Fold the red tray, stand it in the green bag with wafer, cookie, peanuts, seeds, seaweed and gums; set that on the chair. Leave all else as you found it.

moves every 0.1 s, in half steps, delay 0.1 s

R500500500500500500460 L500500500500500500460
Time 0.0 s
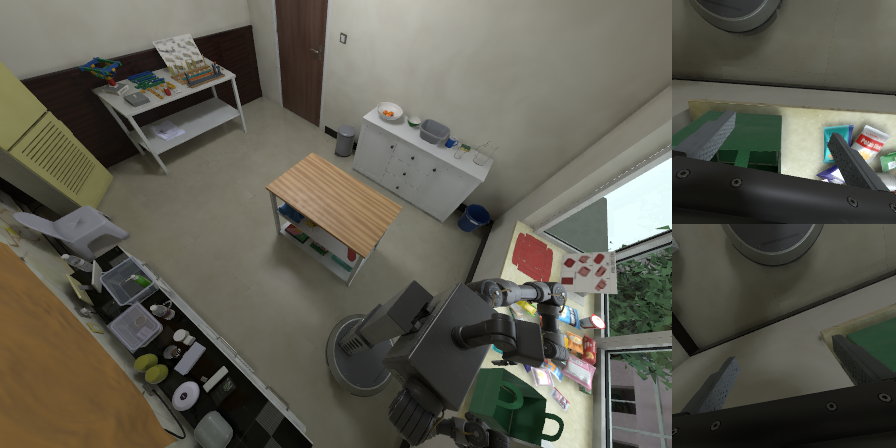C557 R687825189500600500572500570110e615795205 L757817266500600500571500570110e767723320

R471514498494498490460 L500500500500500500460
R427534494484494475460 L500500500500500500460
R398546495478480467460
R400542495475460470460 L496496501500500500460
R405540497474446480460 L496496499500500500460
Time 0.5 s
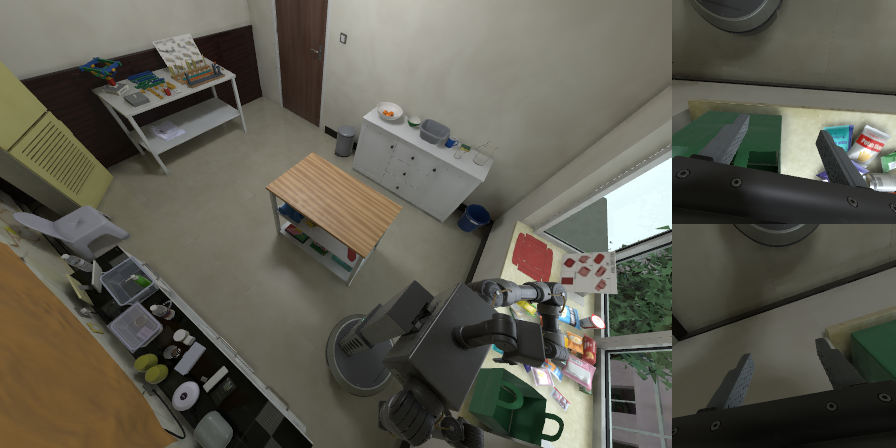C557 R670833188520597488560498580059e586802207 L756817266500600500571500570066e767724320

R407542497475442491460 L502500501500500500460
R402544500479440500460 L504502501500500500460
R396546500480440505470 L502502501500500500463
R417536500486454506500
R459518499493478504500
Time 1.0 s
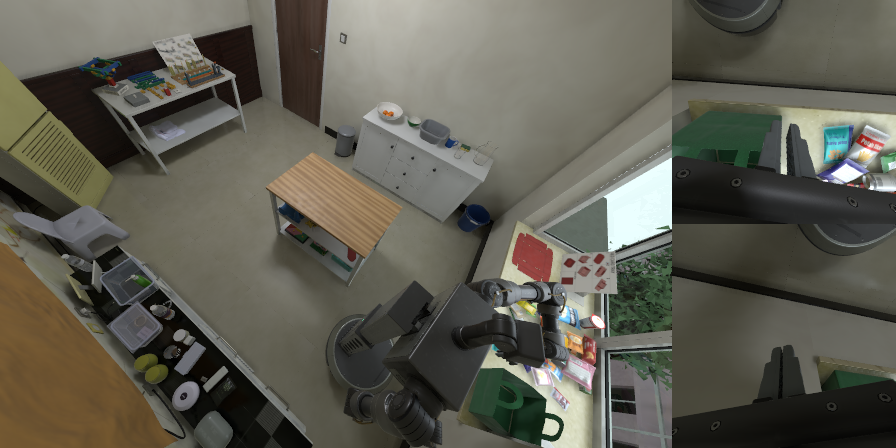C557 R647843188528594484517512598000e560801218 L757818266500600500571500570001e767723320

hold
hold
hold
hold
R498498501
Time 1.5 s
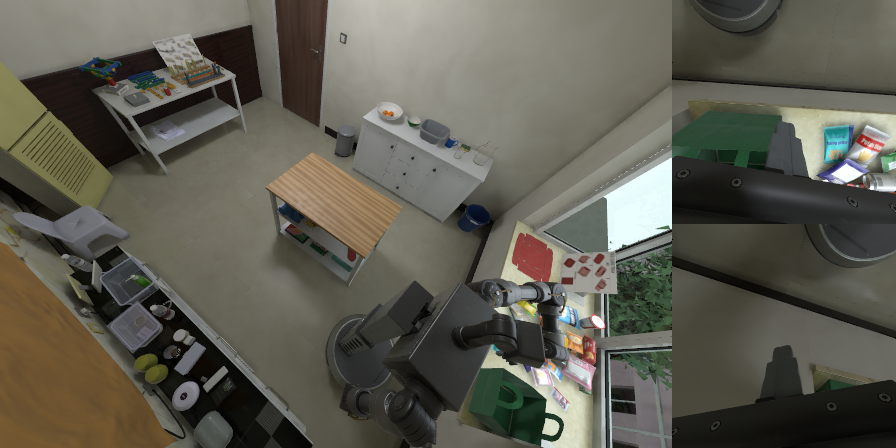C557 R645844188528595483511514598000e555800221 L757818266500600500571500570000e767724320

L496496501
hold
hold
hold
hold
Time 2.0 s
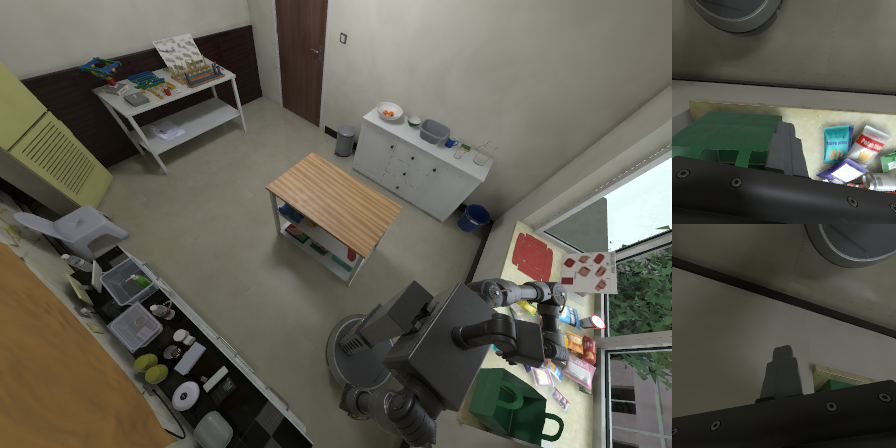C557 R644844188528595483511514598000e555800221 L756817266500600500571500570000e767723320

hold
L497502495498502499500
L492506485496508499500
L481512470492516500500
L472518453487524501500e496528484
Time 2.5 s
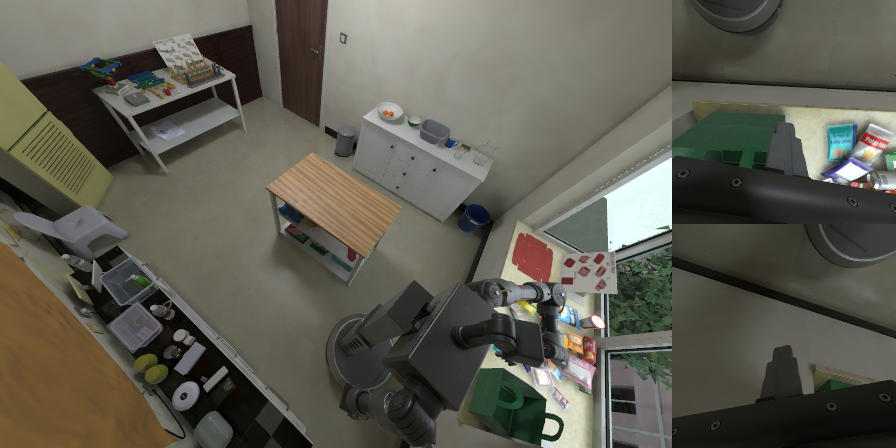C557 R644844188528595483511514598000e555800221 L754818263500600497575502566000e766725319

L459522437481530501500e494538486
L448524424475534499500e490548485
L437522412471540498500e487554480
L427520405468542497500e483562481
L417518396464542496500e476572481
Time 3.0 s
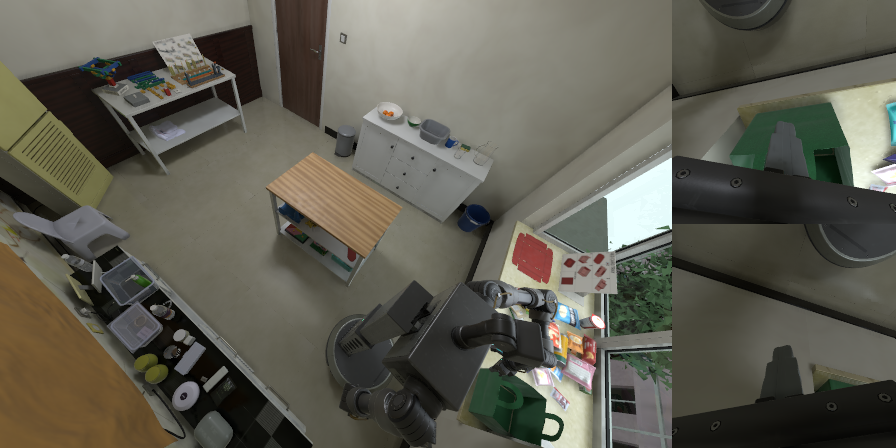C557 R644844188528595483511514598000e555800221 L740824243496597476592513537000e764737313

L409512392460542493500e469582483
L404502390457540490500e460590487
L404494397456534486500e452594493
L409486402457528484500e440600498
L420480414459520483500e432600504
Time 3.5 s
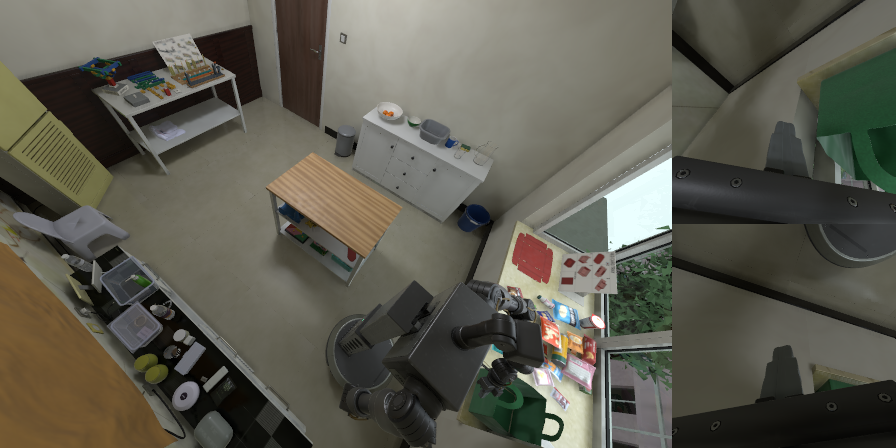C557 R644844188528595483511514598000e555799221 L718825218492585448599511503000e756755310

L435476426464510480500e422600512
L453476444470502479500e414596520
L471482463477496477500e403592527
L488490484487490478500e397586534
L500502506497486481500e390578536
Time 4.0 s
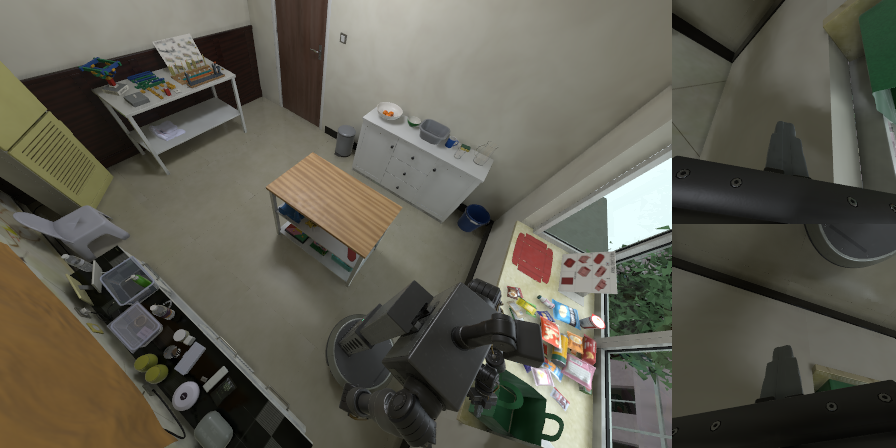C557 R644844188528595483511514598000e555799221 L705820203503570428600492496000e735780312

L509516527507482483500e387566539
L514530547516482486500e384556543
L515538564523482492500e386546543
L512546576526484495500e393534543
L507552587529488500500e399524543
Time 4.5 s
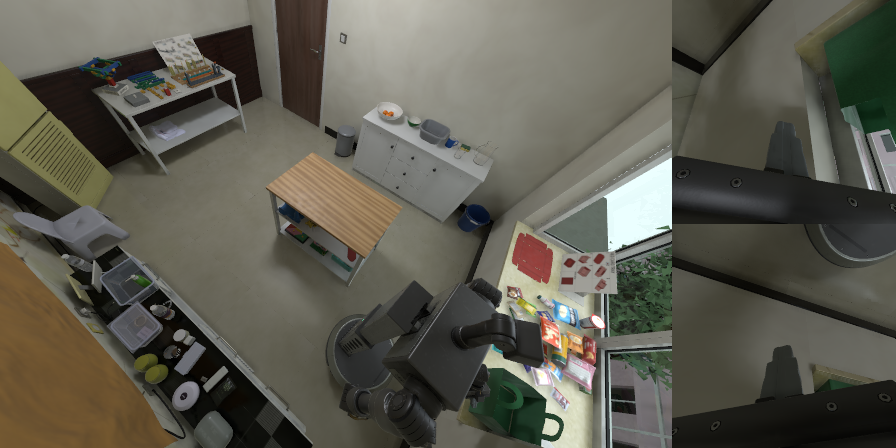C557 R644844188528595483511514598000e556800221 L708828215521578441598480509000e701798325

L500552591531490502500e410514540
L495550592529492506500e422508535
L488546588529494508500e433502531
L488540582525496507500e447498527
L486532567521496508500e459496522
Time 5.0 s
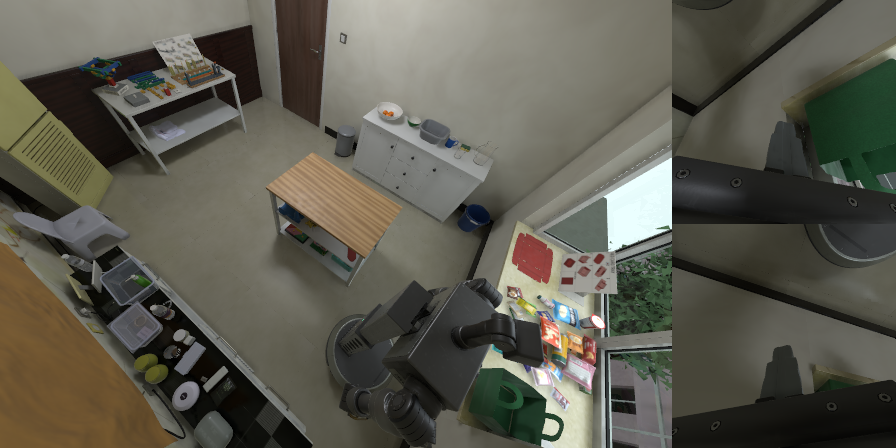C557 R644844188528594483511514598000e555800221 L706839236520590461598483510000e682800332

L488524553517498507500e474498520
L494516538511498505500e486498513
L496508522e490498506
L496502507e498498501
L498500499502500501500e506500502
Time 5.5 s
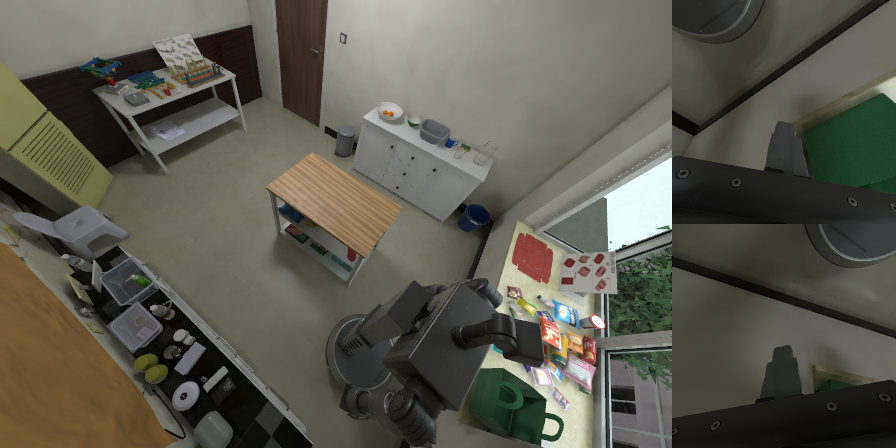C557 R644844188528594483511514598000e555799221 L704844247516594471599486510000e673799336

hold
hold
hold
L500500500 B500500504
B500500511
